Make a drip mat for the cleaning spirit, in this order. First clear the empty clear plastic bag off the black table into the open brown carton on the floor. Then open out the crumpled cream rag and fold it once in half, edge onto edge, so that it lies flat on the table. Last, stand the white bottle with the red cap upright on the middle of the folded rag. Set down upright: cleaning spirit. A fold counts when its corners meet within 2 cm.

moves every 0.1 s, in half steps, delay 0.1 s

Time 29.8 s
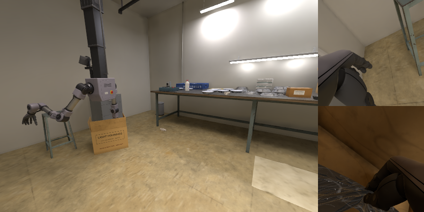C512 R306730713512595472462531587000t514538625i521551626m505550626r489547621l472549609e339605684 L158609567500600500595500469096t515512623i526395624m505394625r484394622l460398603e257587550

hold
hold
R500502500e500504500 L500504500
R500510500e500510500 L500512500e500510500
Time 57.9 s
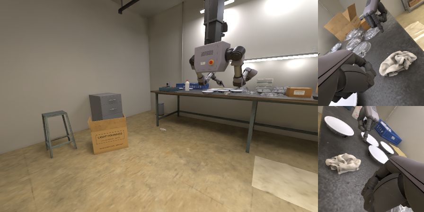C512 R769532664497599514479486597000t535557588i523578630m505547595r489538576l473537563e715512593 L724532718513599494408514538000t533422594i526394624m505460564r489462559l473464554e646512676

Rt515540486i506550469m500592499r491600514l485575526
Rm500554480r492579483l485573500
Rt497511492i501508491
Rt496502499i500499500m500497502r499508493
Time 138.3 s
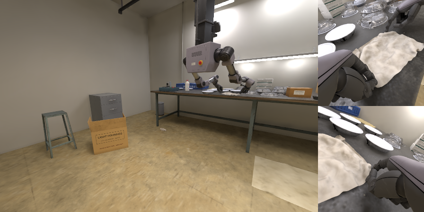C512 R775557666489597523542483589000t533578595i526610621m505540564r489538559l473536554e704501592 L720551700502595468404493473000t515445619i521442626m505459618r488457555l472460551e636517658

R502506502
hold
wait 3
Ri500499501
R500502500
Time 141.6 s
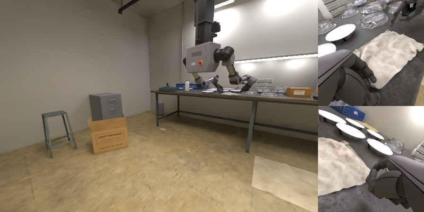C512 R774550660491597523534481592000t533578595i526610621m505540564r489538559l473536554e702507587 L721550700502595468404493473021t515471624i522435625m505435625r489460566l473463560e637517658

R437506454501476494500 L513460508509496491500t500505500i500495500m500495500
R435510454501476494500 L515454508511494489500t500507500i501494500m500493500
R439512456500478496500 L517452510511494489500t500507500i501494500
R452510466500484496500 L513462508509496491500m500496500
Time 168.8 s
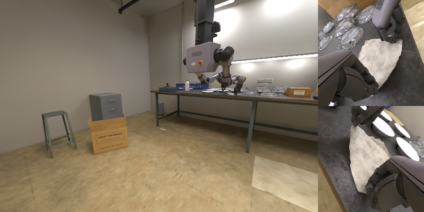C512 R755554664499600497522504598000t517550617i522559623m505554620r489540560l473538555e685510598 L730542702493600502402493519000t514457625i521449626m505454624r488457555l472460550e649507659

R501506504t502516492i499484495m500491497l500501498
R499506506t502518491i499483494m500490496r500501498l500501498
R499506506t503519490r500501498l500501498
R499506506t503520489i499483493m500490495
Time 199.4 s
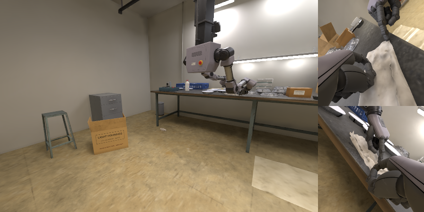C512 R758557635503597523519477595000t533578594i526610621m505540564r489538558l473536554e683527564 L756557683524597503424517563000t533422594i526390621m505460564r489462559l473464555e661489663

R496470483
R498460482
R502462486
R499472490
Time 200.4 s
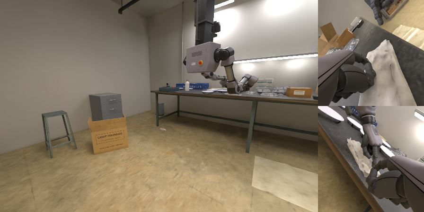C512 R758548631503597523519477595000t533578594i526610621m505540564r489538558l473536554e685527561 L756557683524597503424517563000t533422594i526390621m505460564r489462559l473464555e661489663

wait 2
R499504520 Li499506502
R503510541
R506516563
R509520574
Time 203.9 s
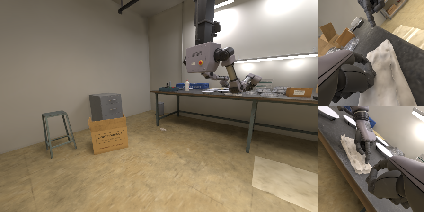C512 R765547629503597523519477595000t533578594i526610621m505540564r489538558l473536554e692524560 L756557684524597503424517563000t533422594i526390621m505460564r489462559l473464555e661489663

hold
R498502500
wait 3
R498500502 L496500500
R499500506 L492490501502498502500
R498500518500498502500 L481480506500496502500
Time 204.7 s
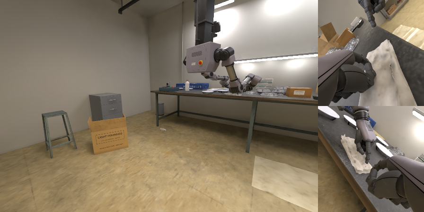C512 R765547630503597523519477595000t533578594i526610621m505540564r489538558l473536554e691524560 L756557684524597503424517563000t533422594i526392622m505460564r489462559l473464555e660491662

R496500530500498504500 L470472512498492502500i500499499
R492498549499498508500 L454468527494484501500i500496498
R490498563499496510500 L437470536492478501500i500496499
R484500577498496514500 L424476545490474501500i500497499
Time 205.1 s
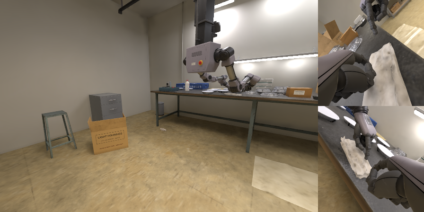C512 R764547637499597523519478596000t533578594i526610621m505540564r489538558l473536554e693521569 L748551687523597502419518555000t533422594i526392622m505460564r489462559l473464555e651505658

R479502584498496516500 L417482550490472503500
R477504590498494516500 L421488549488472502500
R475508590498494516500 L428492545488474500500
R471514589498494516500 L436498540490476501500
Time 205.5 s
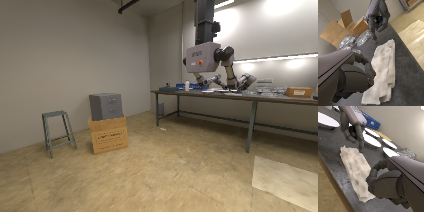C512 R760547653488597521517481597000t533578594i526610621m505540564r489538558l473536554e694516581 L733547696522598499410520539000t533422594i526390621m505460564r489462559l473464555e641514658

R469520583498496516500 L447504534492480501500
R473524571499496512500 L458506527492484501500
R477526556499498508500 L471506521494488501500
R483526536500500504500 L484508512498492502500
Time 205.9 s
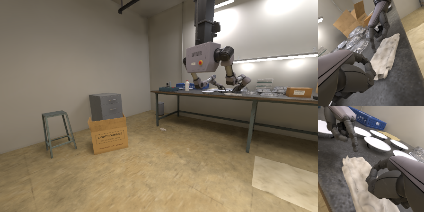C512 R753552672475595518515485598000t533578594i526610621m505540564r489538558l473536554e697505595 L721547704522597496405522522000t533422594i526390621m505460564r489462559l473464555e629521661

R490524519500500502500 L493506505
R495520507 L498506502
R497512506 L500504500500500500500
hold
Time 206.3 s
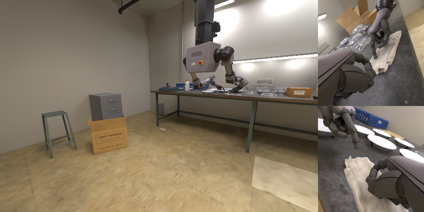C512 R750557676474595518516486598000t533578594i526610621m505540564r489538558l473536554e697503597 L719549705521598496404522519000t533422594i526390621m505460564r489462559l473464555e628522661

hold
hold
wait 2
R502498500
hold
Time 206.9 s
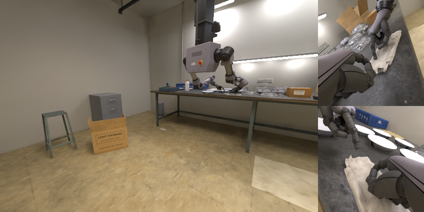C512 R750557676474595518516485598000t533578594i526610621m505540564r489538558l473536554e697503597 L719549705521598496404522519000t533422594i526390621m505460564r489462559l473464555e628522661

hold
hold
R500502500
R500504500
R502504500
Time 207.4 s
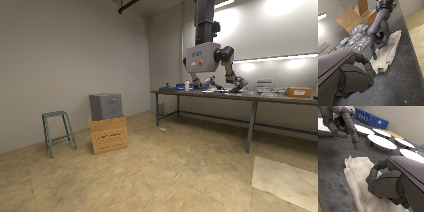C512 R750557676474595518516485598000t533578594i526610621m505540564r489538558l473536554e697503597 L719549705521598496404522519000t533422594i526390621m505460564r489462559l473464555e628522661

R500506500
R500506500
R500508500
R500506498
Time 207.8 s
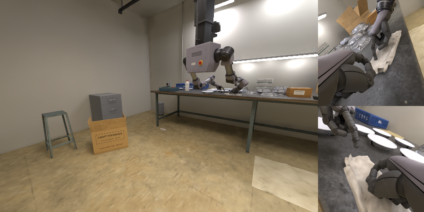C512 R751558676474595519516485598000t533578594i526610621m505540564r489538558l473536554e698502597 L719549705521598496404522519000t533422594i526390621m505460564r489462559l473464555e628522661

hold
L500500500
hold
Ri500498501
L504504499500500504500
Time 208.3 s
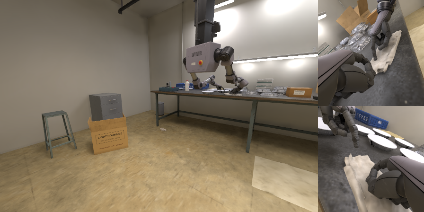C512 R751558676474595519515485598000t533578594i527611621m505540564r489538558l473536554e698502597 L719549705521598496404522519000t533422594i526390621m505460564r489462559l473464555e628522661

Ri500497501 L511508493501500510500
L516514488504500515500
L518518484504500517500
L514524486502500512500
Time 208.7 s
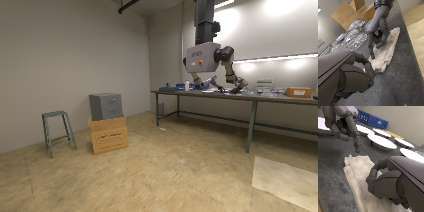C512 R751558676474595519515484598000t533578594i527611621m505540564r489538558l473536554e698502597 L722552703512599497403512519000t533422594i526390621m505460564r489462559l473464555e634519659

L507522491501500506500
Ri500497501 L497518496
L490510499
Ri500496501 L484506500
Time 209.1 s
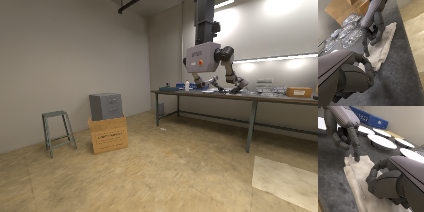C512 R751558676474595519516485598000t533578594i527611621m505540564r489538558l473536554e698502597 L722555702509600498402510519000t533422594i526390621m505460564r489462559l473464555e634519658

L482502502
L482500502
L482502502
L482502502
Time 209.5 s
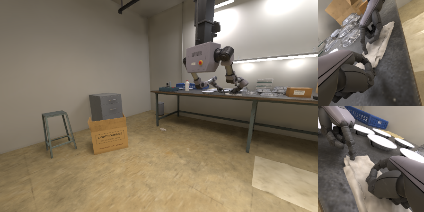C512 R751558677474595519516485598000t533578594i527611621m505540564r489538558l473536554e698502597 L718556702510600498402510519000t533422594i526390621m505460564r489462559l473464555e631521658

L482502502
L482500502
Ri500496502 L482500502
L484494502
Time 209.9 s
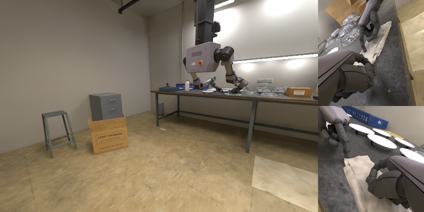C512 R751558677474595519516485598000t533578594i527611621m505540564r489538558l473536554e698502597 L714556703509600498402510519000t533422594i526390621m505460564r489462559l473464555e628523658

L486486502
L492476503
L501464506
L509458509
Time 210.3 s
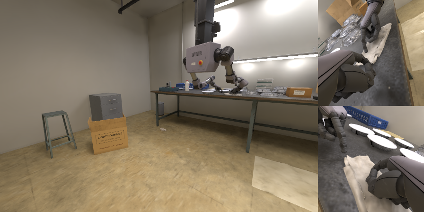C512 R751558677474595519516484598000t533578594i526611621m505540564r489538558l473536554e698502597 L713551704510600498402510519000t533422594i526390621m505460564r489462559l473464555e628522659

L511464507
Ri500495501 L509478505
L506490501
hold
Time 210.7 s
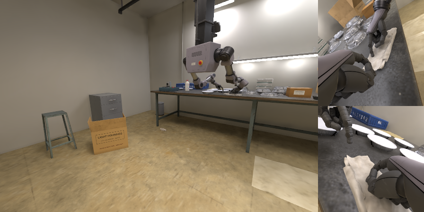C512 R751558677474595519516484598000t533578594i526610621m505540564r489538558l473536554e698502597 L714545705510600498402510519000t533422594i526390621m505460564r489462559l473464555e630521661

hold
hold
R498504498i500496502
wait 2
Ri500497502
hold
Ri500497501
hold
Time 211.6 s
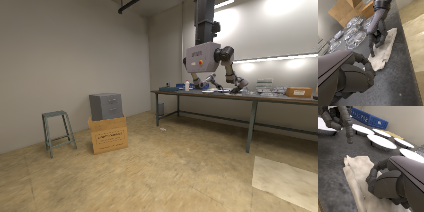C512 R751558677474595519516484598000t533578594i526609622m505540564r489538558l473536554e698502597 L715545705509600498402510519000t533422594i526390621m505460564r489462559l473464555e630521661

R498502498 L498496500
R499494494i500498500 L496488500
R500482488 L494476501
R504466484i500501500 L494462503500498500500
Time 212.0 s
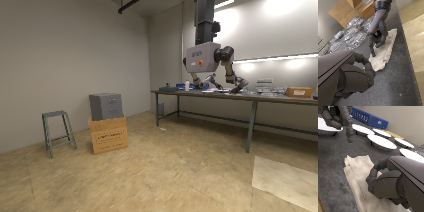C512 R751556675474595519516485598000t533578594i526607622m505540564r489538558l473536554e697504597 L714543705509600498402510519000t533422594i526390621m505460564r489462559l473464555e630520661

R507454477498498498500i500502499 L491450509
R507444463499496496500i500502499 L488442517498496500500
R507442446499496492500 L485438524498494502500
R508444433497496490500 L482438532496490501500
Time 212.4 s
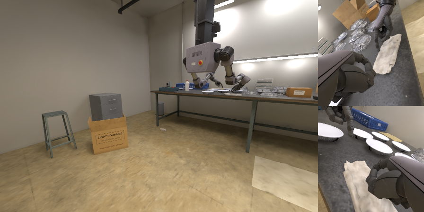C512 R752545667477596518513485598000t533578594i526610621m505540564r489538558l473536554e695509592 L711531708509600497402510516000t533422594i526390621m505460564r489462559l473464555e631518666

R509444427496494487500 L481440536496488501500
R508444420496492487500 L481440540496488501500
R508446420496492487500 L483440540494488501500
R510446419496492485500 L483440540494486501500
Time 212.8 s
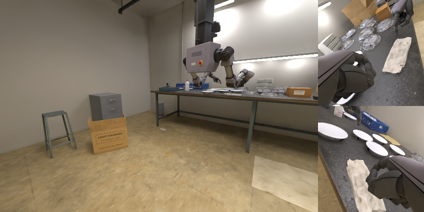C512 R754533651487598514507487599000t533578594i526610621m505540564r489538558l473536554e694514584 L707518716509599494401509507000t533422594i526390621m505460564r489462559l473464555e630514676

R510444421496492485500 L483440540496486501500
R508444418496492487500 L481440540496488501500
R508444418496492487500 L481440542496488501500
R510446419496492485500 L483440540496488501500
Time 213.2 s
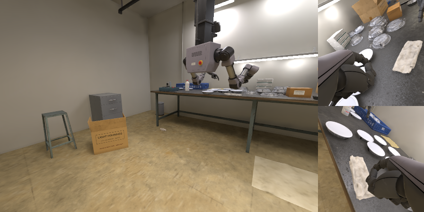C512 R757521633497599511501489599000t533578594i526610621m505540564r489538558l473536554e699516573 L703505725509599492400508497000t533422594i526390621m505460564r489462559l473464555e630508686

R510446419496492485500 L483440540496486501500
R510444419496492487500 L481440540494486501500
R510448423498492488500 L481444538494488501500
R508456433497494490500 L484450534496490501500
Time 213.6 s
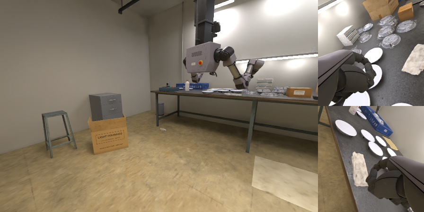C512 R759509616508599509494492599000t533578594i526610621m505540564r489538558l473536554e706515557 L699492733509599489401507487000t533422594i526390621m505460564r489462559l473464555e629500695

R505466446497496492500 L489460525498492502500
R503476464499496494500 L492474517498494502500
R502486480 L497486512
L497494506
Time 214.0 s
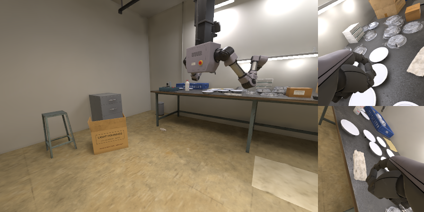C512 R760504607512599508491493599000t533578594i526610621m505540564r489538558l473536554e711512545 L697486738508599487402506483000t533422594i526390621m505460564r489462559l473464555e629495699

hold
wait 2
Lt500502503m500500501
Lt499516516i500501502m500501513
Lt493547531i500503503m500490540r500500502l500500501
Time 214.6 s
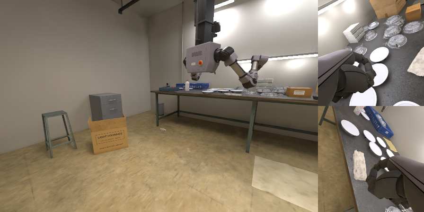C512 R760504607512599508491493599000t533578594i526610621m505540564r489538558l473536554e711512545 L697486738508599487402506483000t533423596i526390621m505460565r489462559l473464555e629495699

Lt488573527i499505503m500459556r500499504l500499502
Lt485564513m500436543r500499505l500499504
Lt488545498m500446518r500498504l500499504
Lt494522495m500471501r500499503
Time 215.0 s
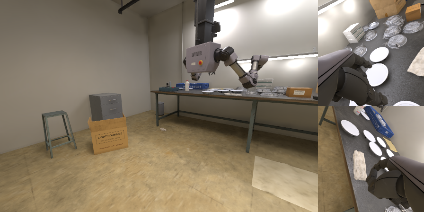C512 R760504607512599508491493599000t533578594i526610621m505540564r489538558l473536554e711512545 L697486738508599487402506483079t519497627i526394624m505411626r489461564l473463558e629495699

Lm500491499r500499502
hold
B499504496
B497515485
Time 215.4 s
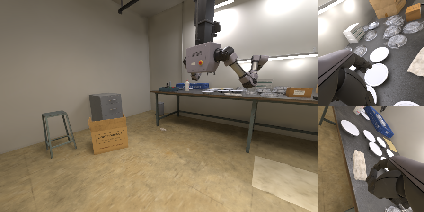C512 R760504607512599508491493599000t533578594i526610621m505540564r489538558l473536554e710512545 L697486738508599487402506483096t516511623i526394624m505394625r489460566l473463560e629495699

B495530469
B493543455
B492553446
B491557442
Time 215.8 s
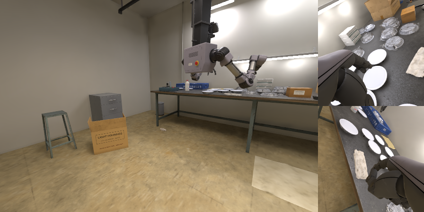C512 R752504603513599507501493600000t533578594i526610621m505540564r489538558l473536554e693512546 L703486738507599487400506493096t515512623i526394624m505394625r489460566l473463560e631495709

B491554444
B493544454
B495533465
B497518482
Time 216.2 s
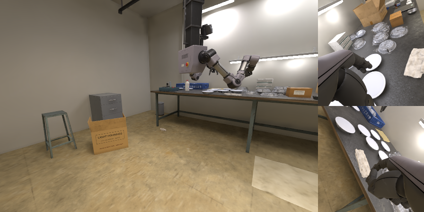C512 R737504598514599505517493598000t533578594i526610621m505540564r489538558l473536554e673512550 L709486739504599486400506508096t515512623i526394624m505394625r489460566l473463560e635495720

hold
hold
hold
hold
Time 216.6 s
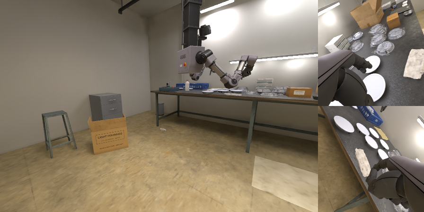C512 R736504597514599504518493598000t533578594i526610621m505540564r489538558l473536554e672512550 L711486739504599486401506510096t515512623i526394624m505394625r489460566l473463560e635495721

hold
hold
hold
hold
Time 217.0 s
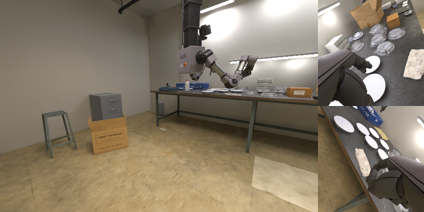C512 R736504597514599504518493598000t533578594i526610621m505540564r489538558l473536554e672512550 L711486739504599486401506510096t515512623i526394624m505394625r489460566l473463560e635495721

hold
hold
L493500509500498500500t500499501i500502501m500502500
L483502524500494500500t500497501
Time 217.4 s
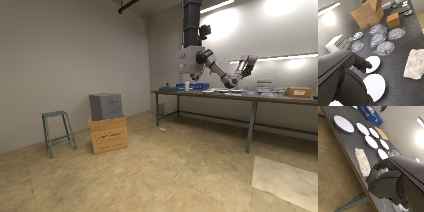C512 R736504597514599504518493598000t533578594i526610621m505540564r489538558l473536554e672512551 L711486739504599486401506510096t515512623i526394624m505394625r489460566l473463560e635495721

L468502542502488502500t500495501i500501500m500501500
L456502559502484502500t500499500i500502500m500502500
L446504574502482502500t500498500i500503500m500504500
L439506585504478502500t500494502i500504501
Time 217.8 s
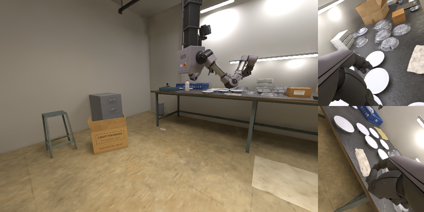C512 R736504597514599504518493598000t533578594i526610621m505540564r489538558l473536554e672512550 L703486750505599487400505501096t515509624i526398625m505397625r489460566l473463560e624495731

L436504589504476502500t500481504i499509503m500508501r500500498l500500498
L434504590502476502500t499499500i500504500m500503500r500500499l500499500
L434504590502476502500t499503498m500502500r500500501l500500501
L434506590504478502500t500506498m500502500r500500501l500500501
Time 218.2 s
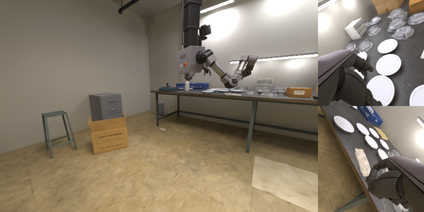C512 R736504597514599505518493598000t533578594i526610621m505540564r489538558l473536554e672512550 L689487769505599490401503483081t515500626i525405627m505403625r489460565l473462559e606492743

L437506587504478502500t500501500m500502500
L437504587502476502500t500490501i500505501m500507500r500500498l500500498
L436504589502476502500t500500499i500502500m500501500r500500501l500500499
L436506589504476502500t500500499i500504500m500503500r500500501l500500501
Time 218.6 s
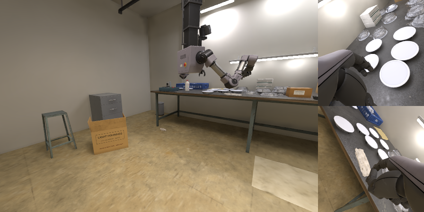C512 R736504597514599505518493598000t533578594i526610621m505540564r489538558l473536554e672512550 L676488788504600492406502467076t515498626i525406626m505408625r489460565l473462559e589484751

L434506590503476504500t500500499m500501500r500500501l500500501
L434504589503478504500t500493501m500505500r500500499
L436504589504478502500t500499500m500501500r500500499
L437504587504476502500t500498500i500504500m500503500
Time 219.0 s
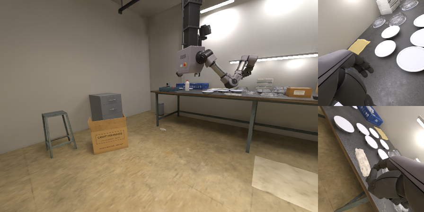C512 R736504597514599505518493598000t533578594i526610621m505540564r489538558l473536554e672512550 L663489805503600495412500453074t515498625i525409626m505409625r489460566l473462560e581478755

L437506587504476502500t500498500r500500501
L436504589504476502500t500497500i500504500m500504500
L436504591504476502500t500497500i500503500
L439504587504478502500t500497500
